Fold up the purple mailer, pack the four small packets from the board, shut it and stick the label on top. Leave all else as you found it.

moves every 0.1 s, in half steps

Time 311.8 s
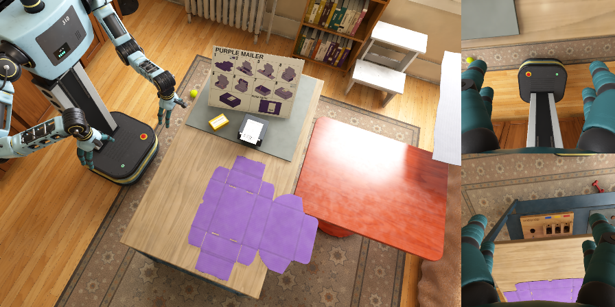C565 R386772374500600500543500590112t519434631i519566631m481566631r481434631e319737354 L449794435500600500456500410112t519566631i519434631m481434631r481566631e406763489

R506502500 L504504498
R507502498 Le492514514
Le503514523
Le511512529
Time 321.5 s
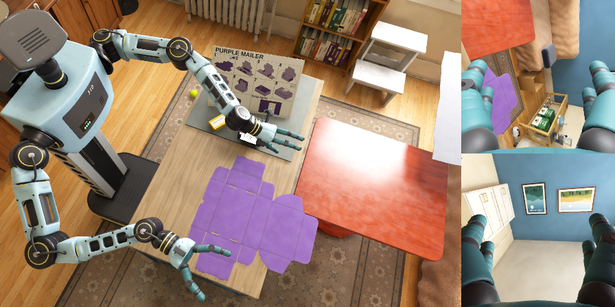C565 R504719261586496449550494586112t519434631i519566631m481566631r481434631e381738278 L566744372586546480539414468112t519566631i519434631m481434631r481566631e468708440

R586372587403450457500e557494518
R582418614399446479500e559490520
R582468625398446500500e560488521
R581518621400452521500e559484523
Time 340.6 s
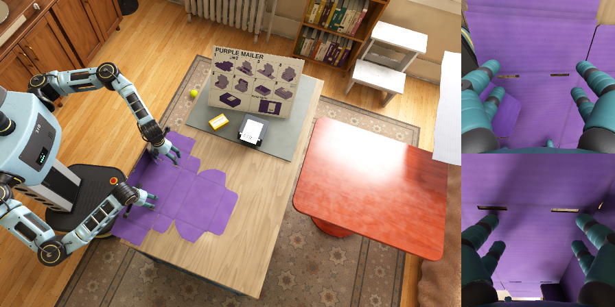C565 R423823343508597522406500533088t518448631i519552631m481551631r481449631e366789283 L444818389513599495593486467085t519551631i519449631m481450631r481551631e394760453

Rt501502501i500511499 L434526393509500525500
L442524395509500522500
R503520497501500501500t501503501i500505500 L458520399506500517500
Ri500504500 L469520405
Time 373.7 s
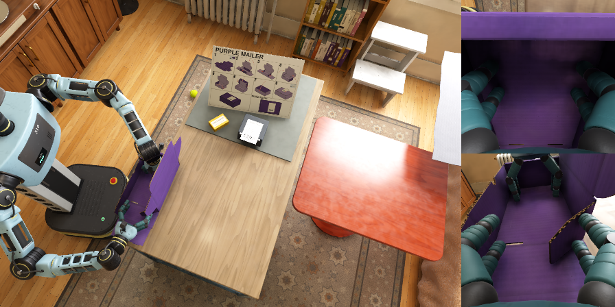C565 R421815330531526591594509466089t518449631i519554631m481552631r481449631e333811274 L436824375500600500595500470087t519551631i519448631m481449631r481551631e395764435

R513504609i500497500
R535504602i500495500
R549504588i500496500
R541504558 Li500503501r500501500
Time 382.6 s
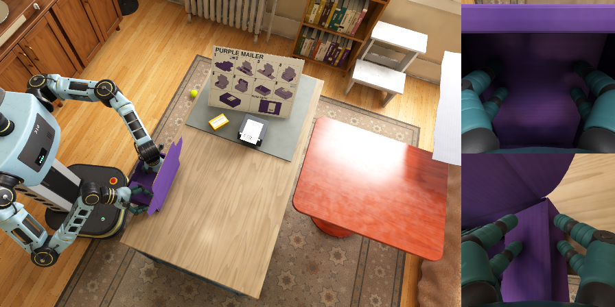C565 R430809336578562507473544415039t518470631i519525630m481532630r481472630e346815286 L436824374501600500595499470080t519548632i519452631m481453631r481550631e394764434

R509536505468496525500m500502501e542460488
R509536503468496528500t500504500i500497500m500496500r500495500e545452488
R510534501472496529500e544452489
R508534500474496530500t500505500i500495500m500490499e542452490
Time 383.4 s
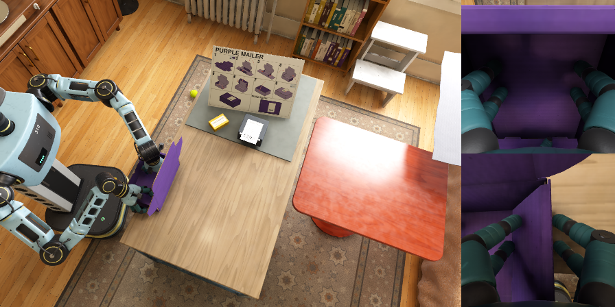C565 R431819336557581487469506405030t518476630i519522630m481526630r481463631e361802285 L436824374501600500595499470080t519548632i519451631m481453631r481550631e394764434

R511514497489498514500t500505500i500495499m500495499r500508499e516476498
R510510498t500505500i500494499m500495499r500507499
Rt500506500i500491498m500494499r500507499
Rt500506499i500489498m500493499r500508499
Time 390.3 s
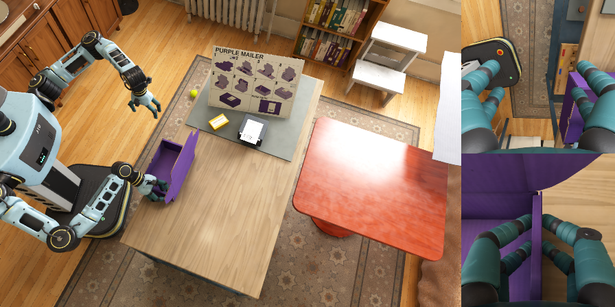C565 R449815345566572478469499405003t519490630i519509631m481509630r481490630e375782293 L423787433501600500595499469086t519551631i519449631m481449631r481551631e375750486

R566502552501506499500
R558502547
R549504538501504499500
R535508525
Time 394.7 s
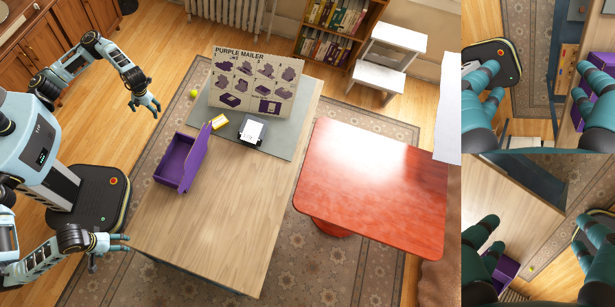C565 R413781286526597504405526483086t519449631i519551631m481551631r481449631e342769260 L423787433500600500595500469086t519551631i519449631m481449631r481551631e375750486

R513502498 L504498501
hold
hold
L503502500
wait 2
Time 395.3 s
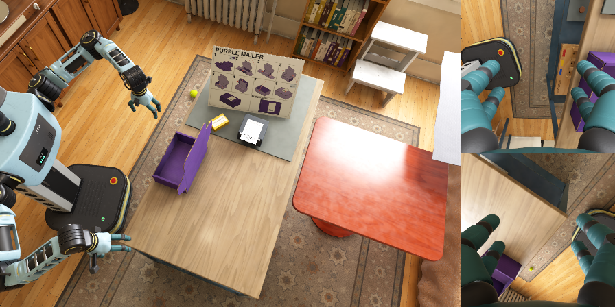C565 R414781286526597504405526483086t519449631i519551631m481551631r481449631e343769261 L423786433500600500595500469086t519551631i519449631m481449631r481551631e375749486

hold
R503496500 L506498500
R503486500e479478491 L506486500e485478513
R504470498e479462491 L504470498e485462513
R504454498e480446492 L503454500e485448513
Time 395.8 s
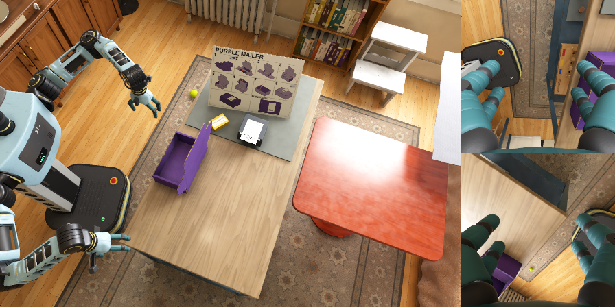C565 R414779286526597504405526483086t519449631i519551631m481551631r481449631e343767261 L423784433500600500595500469086t519551631i519449631m481449631r481551631e375747486

R504440498e484440493 L503442500e485442513
R504440501e484440493 L504442501e485442513
R504446501e483442492 L506448500e486444514
R506448500e480440492 L506448500e486442514
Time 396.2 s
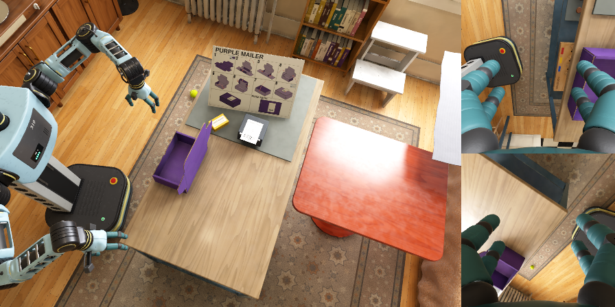C565 R414770286526597504405526483086t519449631i519551631m481551631r481449631e344758261 L423776433500600500595500469086t519551631i519449631m481449631r481551631e375739485

R506444500e480436492 L504444498e486440514
R504442498e479434491 L503442500e485438516
R504442498e479434491 L503444500e485438516
R504442498e477434489 L504444501e485436516
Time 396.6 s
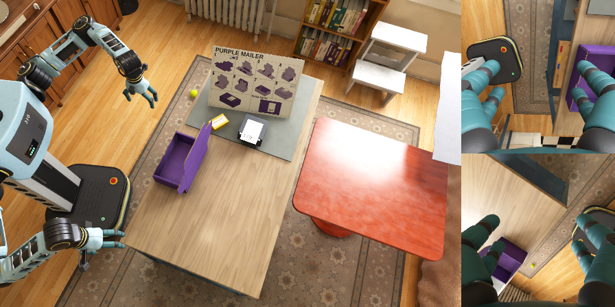C565 R414761286526597504405526483086t519449631i519551631m481551631r481449631e344749261 L423766433500600500595500469086t519551631i519449631m481449631r481551631e375730485

R506440500e479432491 L506442500e483434515
R506444500e479436491 L506444500e483438515
R504448501e477440489 L506448500e485444516
R504450501e476440491 L504450501e485444516
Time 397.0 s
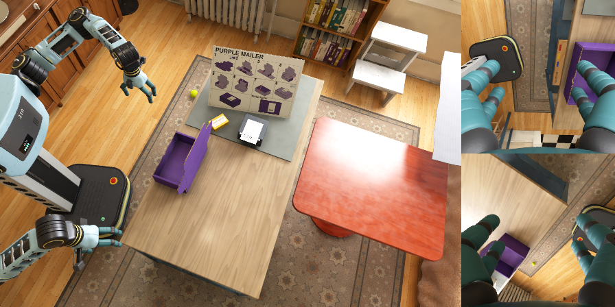C565 R414751285526597504405526483086t519449631i519551631m481551631r481449631e344740261 L423756433500600500595500469086t519551631i519449631m481449631r481551631e375720485

R504452501e474440489 L504454501e483444517
R506462500e470444488 L503462500e482448519
R504476498 Le483462517
hold
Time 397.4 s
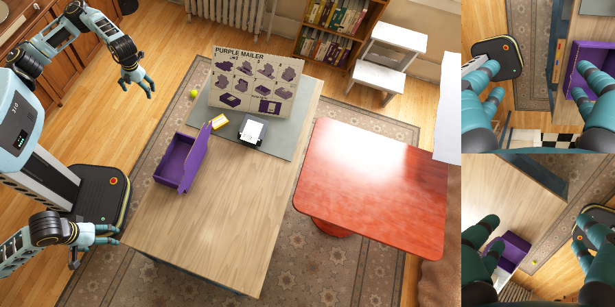C565 R414744286526597504405526483086t519449631i519551631m481551631r481449631e343732261 L423750433500600500595500469086t519551631i519449631m481449631r481551631e375712486

L506498500
hold
R506500500
hold
hold
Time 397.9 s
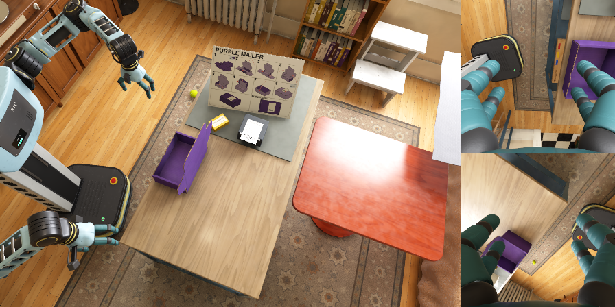C565 R414744286526597504405526483086t519449631i519551631m481551631r481449631e343731261 L423749433500600500595500469086t519551631i519449631m481449631r481551631e375712486

B500501499
B502507495
B506517488
B510527480
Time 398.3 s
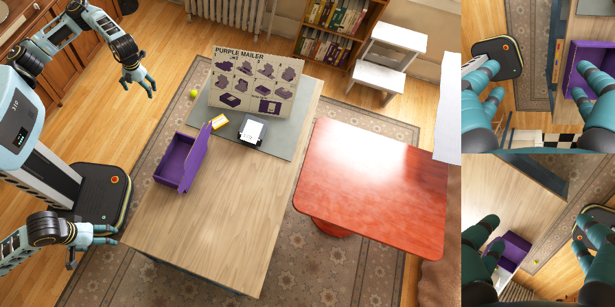C565 R413744286526596504405526485086t519449631i519551631m481551631r481449631e342731263 L424748433501600500595500468086t519551631i519449631m481449631r481551631e378712487

B513535473
B515543466
B518551461
B521557457
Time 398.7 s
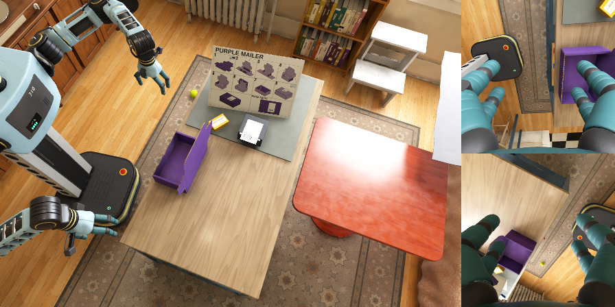C565 R412743295526596501404526496086t519449631i519551631m481551631r481449631e339731277 L439749440500600500590500457086t519551631i519449631m481449631r481551631e396712497

B523561454
B524563451
B524565450
B524565450
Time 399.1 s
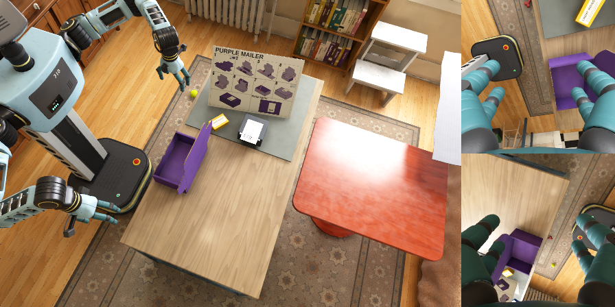C565 R412744305526597497404526508086t519449631i519551631m481551631r481449631e337731298 L457749445500600500584500446086t519551631i519449631m481449631r481551631e424712508

B524563451
B522560454
B520556458
B518550462
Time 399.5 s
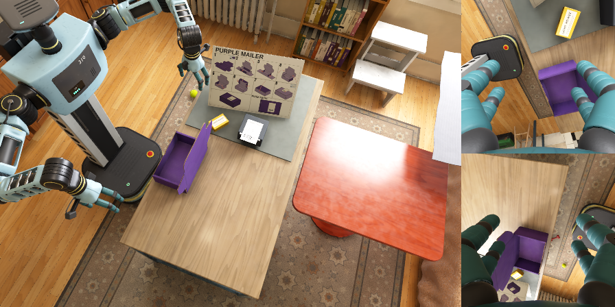C565 R412743315525597494406526521086t519449631i519551631m481551631r481449631e337731319 L477749448500600500576500435086t519551631i519449631m481449631r481551631e453712514

B516542467
B512534474
B509525481
B505516488
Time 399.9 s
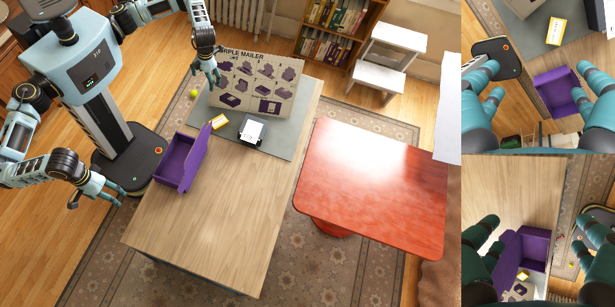C565 R414743322525597492408526529086t519449631i519551631m481551631r481449631e338731331 L489749448500600500570500429086t519551631i519449631m481449631r481551631e470712516

hold
hold
hold
hold
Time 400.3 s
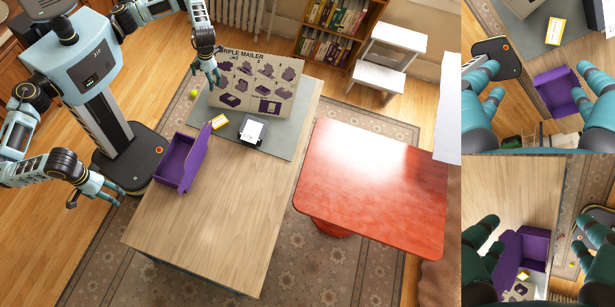C565 R413743321525596492408526529086t519449631i519551631m481551631r481449631e339731332 L489748448500600500570500429086t519551631i519449631m481449631r481551631e472712517

hold
hold
hold
hold
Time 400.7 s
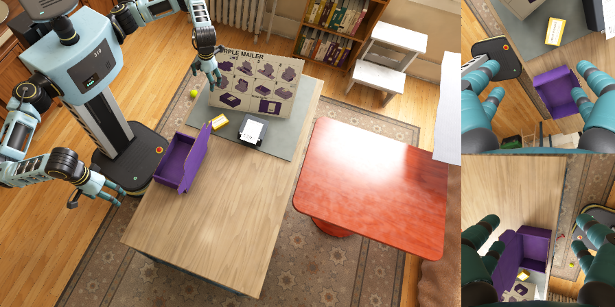C565 R413743322525597492408526529086t519449631i519551631m481551631r481449631e339731332 L489749448500600500570500429086t519551631i519449631m481449631r481551631e472712517

R503502497 L506512497i500502500m500502500r500499500
L518554492499502499500t500496500i500505500m500505500r500496500
L532604486498504496500
L541642481500508492500t500496500r500496500
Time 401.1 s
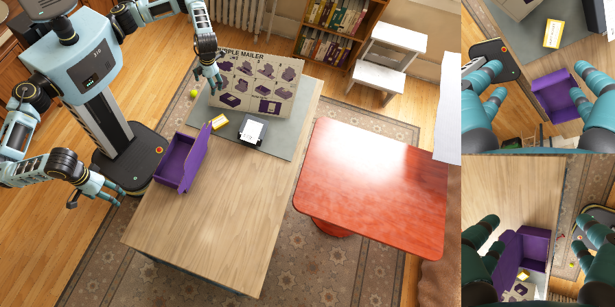C565 R413744322525597492408526529086t519449631i519551631m481551631r481449631e339731332 L492758447501600500569499428079t519548631i519453631m481453631r481548631e472714517

L542660479504512487500t500497500i500506500m500507500r500494500
L542666476508516486500t500490500i500518500m500518500r500483500
L542666473512516484500t500496500i500506500m500506500r500494500e509538479
L543666469515516484500t500501500i500496500m500496500r500503500
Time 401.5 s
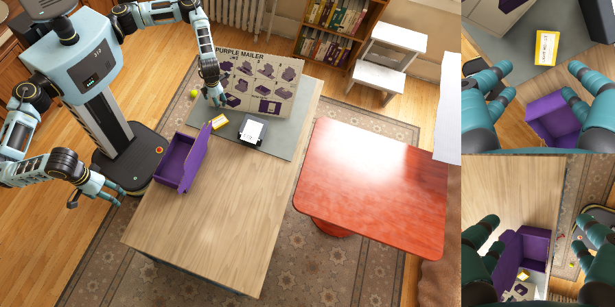C565 R413744322525597492408526529086t519449631i519551631m481551631r481449631e339731332 L497781444507600504564498423062t519541631i519463631m481464631r481538631e475722512

L542658468515514487500
L531616477511512491500
L519568485
L511528494501504496500m500498500
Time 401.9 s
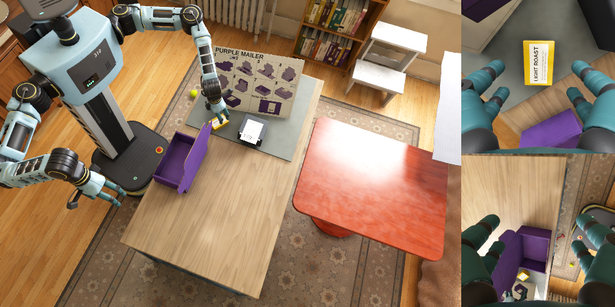C565 R413744321525597492408526529086t519449631i519551631m481551631r481449631e339731332 L502801440513599510558501419075t519546631i519454631m481455631r481546631e476729503

hold
hold
hold
hold
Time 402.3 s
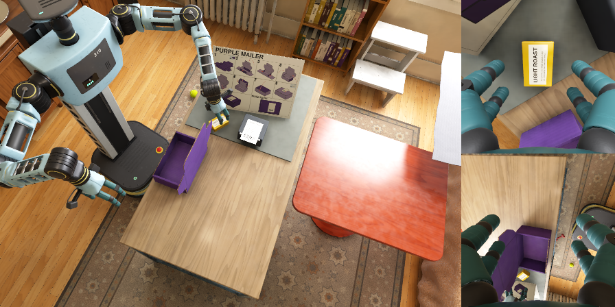C565 R413744322525597492408526529086t519449631i519551631m481551631r481449631e338731332 L502801440514598510558500419075t519546631i519454631m481454631r481546631e476729502

hold
R504502498 L506506497
hold
hold
hold
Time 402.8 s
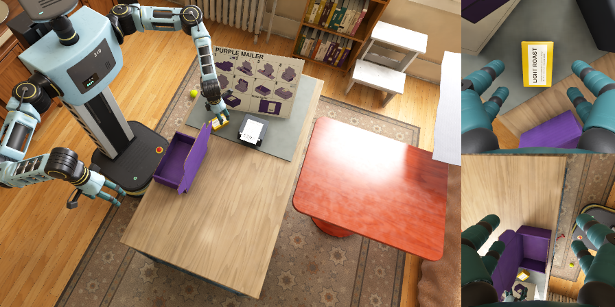C565 R413744322525597492408526529086t519449631i519551631m481551631r481449631e338731332 L502802440514598510558500419075t519546631i519454631m481454631r481546631e476729502

L506532500t500496500i500505500m500505500r500496500
L506558500
L506580500m500505500
L506586500i500504500m500504500r500497500
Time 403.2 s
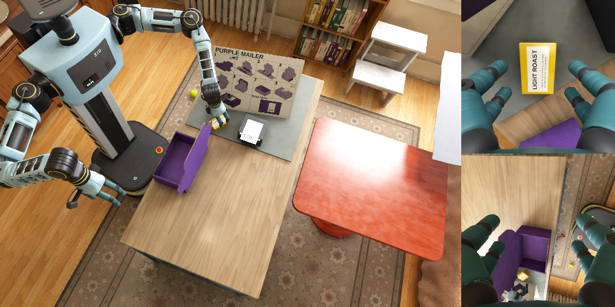C565 R413744322525597492408526529086t519449631i519551631m481551631r481449631e338731332 L503810440514598510558500419067t519542631i519458631m481459631r481542631e476732501

L506586500t500493499i500512499m500512499r500488499
L504580498t500490500i500510500m500510500r500490500
L504558498t500488500i500510500m500510500r500488500
L504534498t500495500m500499500r500499500
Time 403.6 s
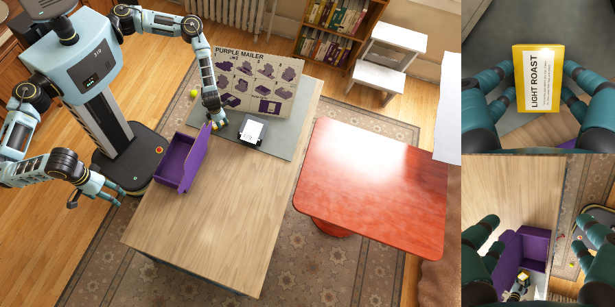C565 R413744322525597492408526529086t519449631i519551631m481551631r481449631e338731332 L503820441514598510558500419052t519534631i519466631m481466631r481535631e475738499

Li500507499m500506499r500494499
Lt500491498i500517497m500517497r500485497
Lt500485496i500526493m500526493r500475493
Lt500484496i500527493m500526493r500474493
hold
L504506498
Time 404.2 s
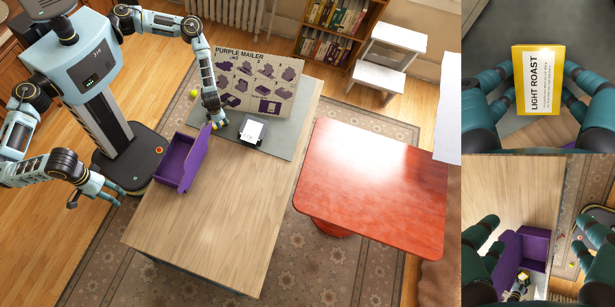C565 R413744322525597492408526529086t519449631i519551631m481551631r481449631e338731332 L503821441514598510558500419048t519532630i519468631m481468631r481533631e475738499

L504490498
L506466500
L507432498e504448540
L500406500500502500500
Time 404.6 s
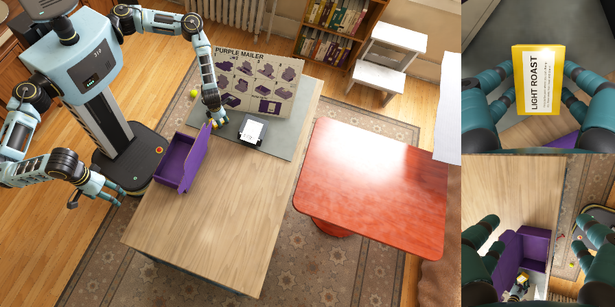C565 R413744322525597492408526529086t519449631i519551631m481551631r481449631e338731332 L503816441514598510558500419048t519532630i519468631m481468631r481533631e476736500

L468402508494522500500
L431410517492542500500
L398422505491556492500
L378432483495560485500
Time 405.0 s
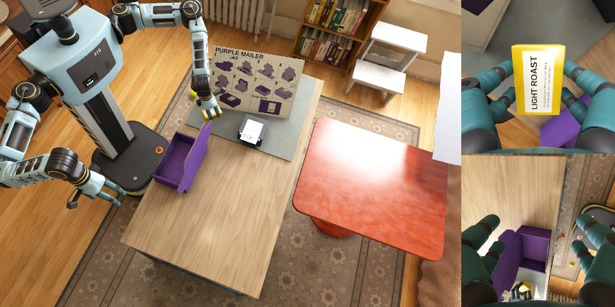C565 R413744322525597492408526529086t519449631i519551631m481551631r481449631e338730332 L492799442519598502539494408048t519532630i519468631m481468631r481533631e475728510

L374444447498558479500
L380456414504554479500
L395472384507552481500e505468399
L413486365510550487500
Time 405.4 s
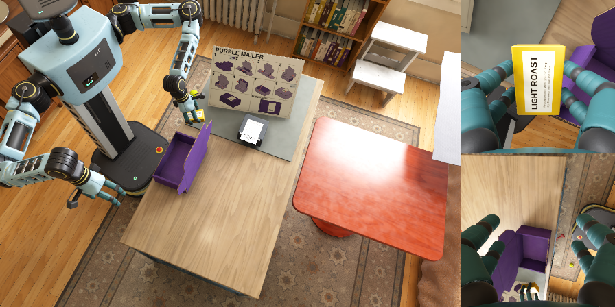C565 R413744322525597492408526529086t519449631i519551631m481551631r481449631e338730332 L473792428530595496509493401048t519532630i519468631m481468631r481533631e476724503

L434502352510550496500
L451516346511552505500
L469534349510558518500
L482546362511558527500
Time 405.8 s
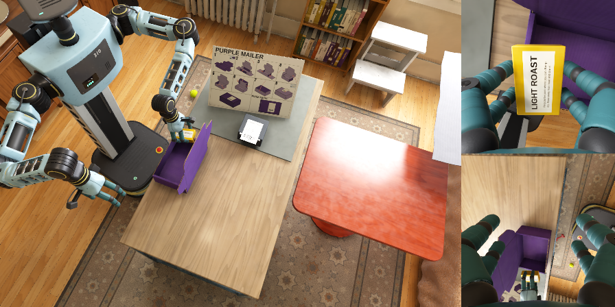C565 R413744321525597492408526529086t519449631i519551631m481551631r481449631e339731332 L465795404526597495480500402048t519532630i519468631m481468631r481533631e473725479

L493540403508544524500
L497526445502526516500
hold
hold
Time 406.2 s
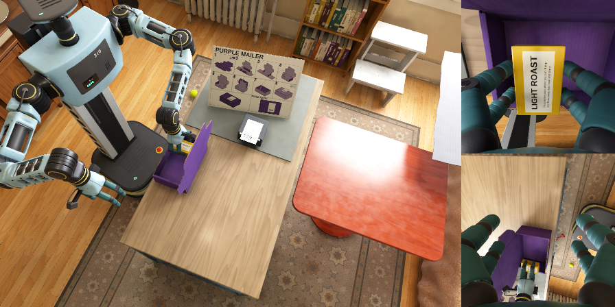C565 R413744321525597492408526529086t519449631i519551631m481551631r481449631e339731332 L464798395516598495466501406048t519532630i519468631m481468631r481533631e469730470

hold
hold
L506540497
L506578497
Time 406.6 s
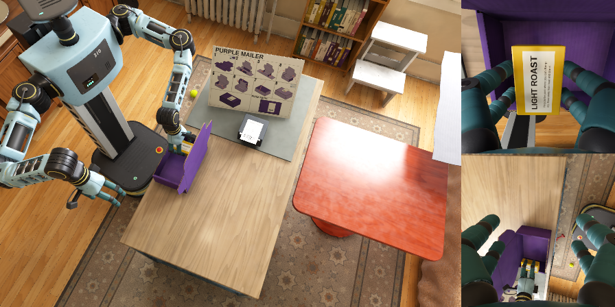C565 R413744321525597492408526529086t519449631i519551631m481551631r481449631e339731332 L464801395516598494465500406048t519532630i519468631m481468631r481533631e469730470

L504608498
L504614498500502500500
L504600498
L503578497
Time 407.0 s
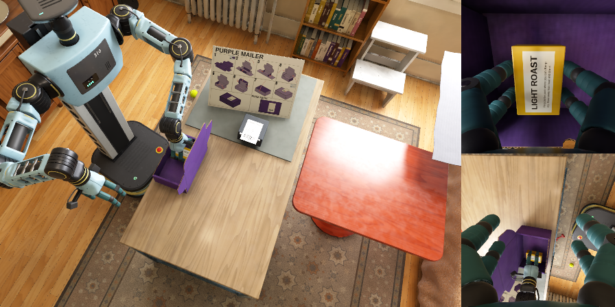C565 R413744321525597492408526529086t519449631i519551631m481551631r481449631e339731332 L464817395516599494465500406048t519532630i519468631m481468631r481533631e467739468

L503552497
L503534497t500489498i500520495m500519496r500481496
L504520498t500496499i500507499m500507499r500493499
Lt500501500i500499500m500499500r500501500
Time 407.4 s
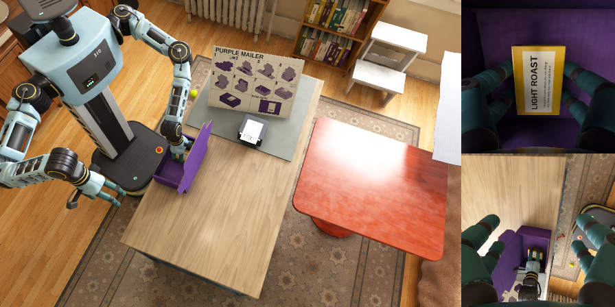C565 R413744321525597492408526529086t519449631i519551631m481551631r481449631e339731332 L464822395516598494464500407050t519533630i519467631m481468631r481534631e466742467

Lt500503500i500497500m500497500r500503500
Lt500505500i500495500m500495500r500505500
Lt500506500i500494500m500493500r500506500
hold
